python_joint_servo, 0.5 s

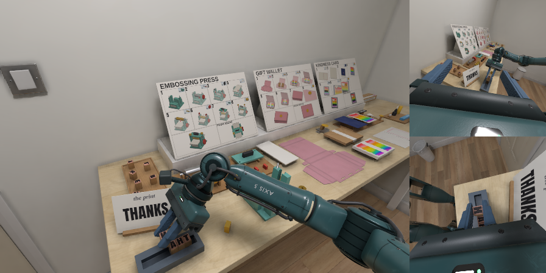R joints 56 23 -62 93 -88 76 -52, 416 42 89, -24 63 -74, 94 35 0, 21. L joints -5 32 51 131 -70 81 -32, 346 310 304, 65 -75 -9, -76 -65 -2, 110. Torso joints 383. Base. Camera 119 -13 517, 86 -13 -49, -15 -99 0
right.servo_j([0.977, 0.398, -1.075, 1.627, -1.537, 1.331, -0.900])
right.gripper.move(0.021)
left.servo_j([-0.080, 0.554, 0.895, 2.293, -1.218, 1.411, -0.552])
left.gripper.move(0.110)
torso.move(0.383)
base.move(0.000, 0.000, 0.000)

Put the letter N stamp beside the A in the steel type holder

right.servo_j([0.964, 0.393, -1.085, 1.615, -1.542, 1.323, -0.922])
right.gripper.move(0.012)
